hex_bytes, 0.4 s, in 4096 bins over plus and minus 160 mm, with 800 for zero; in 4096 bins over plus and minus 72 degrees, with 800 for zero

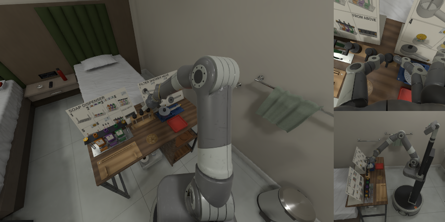R -148 657 651, -42 83 37, 67 0 75, 23, tips 0 -25 175, 30 122 159, 0 21 177, -30 122 160. Base. Camera 823, 0 74 68, 100 0 0

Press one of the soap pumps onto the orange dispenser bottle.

7F17FF84E7F3805806D268007FC8048008068038008008008007F2816800800800
